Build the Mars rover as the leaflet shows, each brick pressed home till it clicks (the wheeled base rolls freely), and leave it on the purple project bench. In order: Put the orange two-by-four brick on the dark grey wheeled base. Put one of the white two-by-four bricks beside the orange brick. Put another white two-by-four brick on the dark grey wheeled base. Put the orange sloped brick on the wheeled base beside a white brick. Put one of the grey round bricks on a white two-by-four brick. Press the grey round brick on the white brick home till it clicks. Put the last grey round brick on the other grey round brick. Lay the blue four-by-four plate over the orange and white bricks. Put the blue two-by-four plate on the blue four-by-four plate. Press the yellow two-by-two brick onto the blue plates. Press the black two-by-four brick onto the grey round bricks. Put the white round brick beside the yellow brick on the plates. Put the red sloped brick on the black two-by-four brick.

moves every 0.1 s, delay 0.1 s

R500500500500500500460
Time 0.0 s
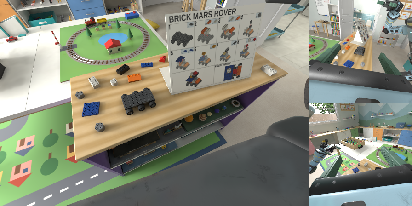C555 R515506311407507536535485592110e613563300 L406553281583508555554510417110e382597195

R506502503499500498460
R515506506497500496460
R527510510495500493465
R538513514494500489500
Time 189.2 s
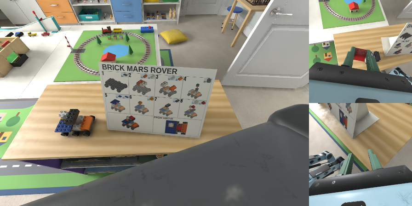C555 R585610288438568539553500585041e637528205 L375556314524576560592500462030e360528206

B497495514
B494489528
L503498499500499500500 B491483543
L503498500 B488478555
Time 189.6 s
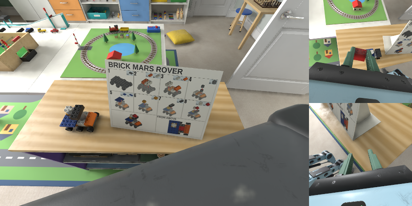C555 R586609288438568539553500585041e638528204 L376556314525576560593500462030e361528208

L501499500 B487474564
B486472569
B485471572
B486472571
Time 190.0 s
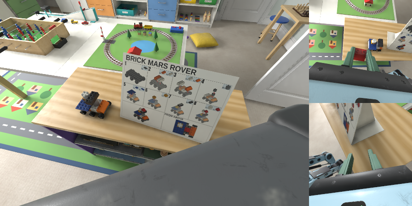C555 R585609288438568539553500585041e637528203 L375556314524576560593500463030e360528209

B487473567
B488476560
B490481549
B492486537
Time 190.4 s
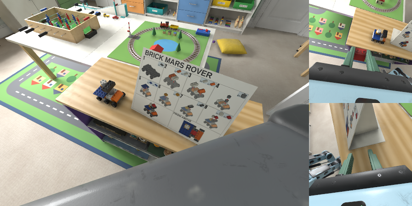C555 R585609288438568539553500585041e637528204 L375556314524576560593500463030e360528208

B495491524
B498496510
hold
hold
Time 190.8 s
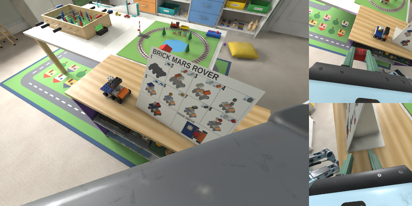C555 R585609288438568539553500585041e638528206 L375556314524576560593500463030e361528205

hold
hold
hold
L505499503500497500500
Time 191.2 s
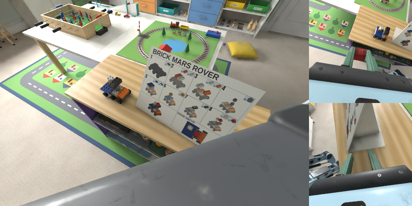C555 R585609288438568539553500585041e638528206 L375556314524576560593500463030e361528205

L511500508500494500500
L520506513500489500500
L527514517500485500500
L531518520500483500500
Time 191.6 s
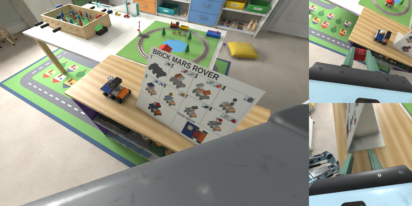C555 R585609288438568539553500585041e638528206 L382558318516577562597500475030e362526207

L531520521500482500500
L531521520500482499500e510485532
L532521520500482499500
L531519520500481499500
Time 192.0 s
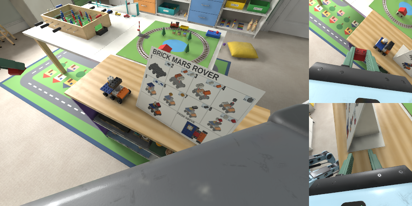C555 R585609288438568539553500585041e638528206 L395567327499577564600500501030e365522219

L531521519500481499500
L531520519500482500500
L531520519500482500500e528494547
L532520519501482499500e533497548
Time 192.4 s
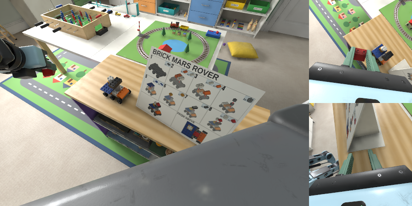C555 R585610288438568539553500585041e638528206 L409576336482577561596500528030e373518238

L532520518500482499500
L532520518500481500500
L532521518500481500500
L532521518500482499500
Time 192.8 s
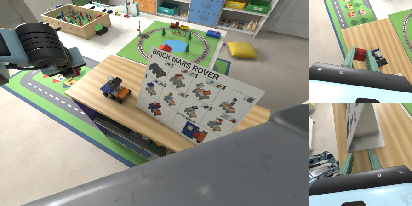C555 R585609288438568539553500585041e638528206 L423585344465577554584500554030e388518259

L532521517500482499500e546514535
L532521517500482500500e551515532
L531519516500483500500
L527518514500486500500
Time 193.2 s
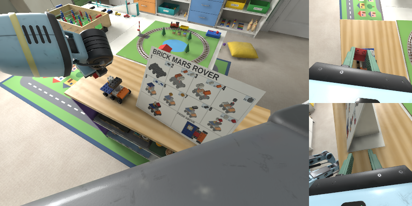C555 R585609287438568539553500585041e638528206 L437594351452577542567500575030e409524275

L522514512500488500500
L517513508500491500500
L513512506501493500500
L509513505501495500500
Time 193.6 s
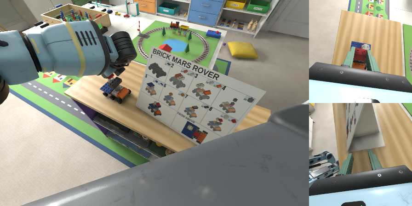C555 R585609287438568539553500585041e638528205 L446600356445577534553500585030e426533282

L505514503500497500500
L502509502
hold
L500500500
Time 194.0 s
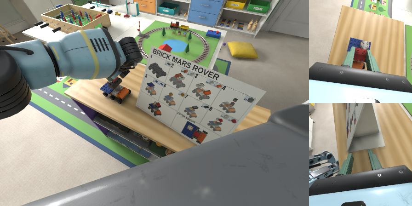C555 R585609288438568539553500585041e638528205 L448604357444577532549500587030e432538283

hold
L500501500
L501506501499501500500
L502511502498501501500
L501509501
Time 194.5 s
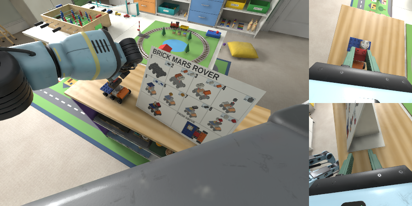C555 R585609288438568539553500585041e638528205 L448606357444577531550501587030e432538284

hold
L500500500
hold
hold
L501504501
